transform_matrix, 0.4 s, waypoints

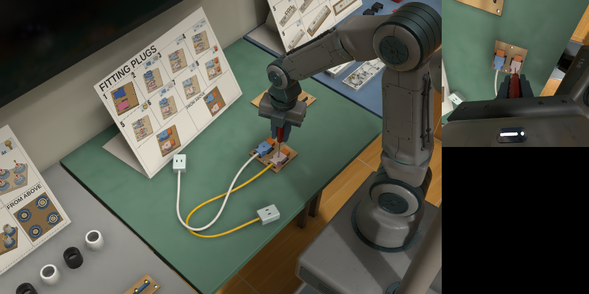R 395 -10 876, 0 0 -100, -95 -31 0, 20. Base. Camera -127 784 1932, 44 -48 -76, -75 -66 -2
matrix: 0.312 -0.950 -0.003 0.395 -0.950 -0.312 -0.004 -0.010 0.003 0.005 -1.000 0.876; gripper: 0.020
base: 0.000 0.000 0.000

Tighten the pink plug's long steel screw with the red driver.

matrix: 0.061 -0.998 -0.004 0.395 -0.998 -0.061 -0.003 -0.010 0.003 0.004 -1.000 0.880; gripper: 0.015
